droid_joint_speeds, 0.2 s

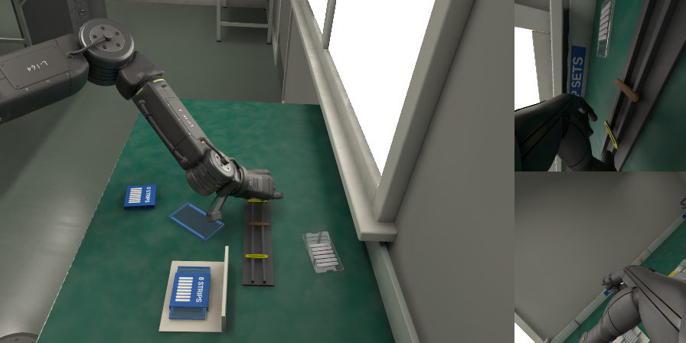R joints 46 42 -32 120 82 -38 75, 486 -30 322, -15 98 -10, 98 16 8, 81, tips 13 -10 103, 18 89 104, 3 90 105, -11 90 102, -24 88 86. L joints 62 110 -99 98 34 -62 62, 195 737 26, -51 37 -77, -58 -82 -1, 30, tips 13 -10 91, 13 -69 92, 5 -36 62, -8 -33 56, -18 -33 50. Torso joints 645. Base. Camera 740 303 630, -63 49 -61, 58 81 5

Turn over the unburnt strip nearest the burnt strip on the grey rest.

[0.00, 0.00, 0.00, 0.00, 0.00, 0.00, 0.00, 0.00, 0.000, 0.000, 0.000, 0.000, 0.000, 0.000, 0.000, 0.000, 0.000, 0.000, 0.000, 0.000, 0.000, 0.000, 0.000, -0.13, -0.25, -0.05, -0.08, -0.22, -0.37, 0.04, 0.62, 0.000, 0.000, 0.000, 0.000, 0.000, 0.000, 0.000, 0.000, 0.000, 0.000, 0.000, 0.000, 0.000, 0.000, 0.000, 0.000, 0.000, 0.000, 0.00]
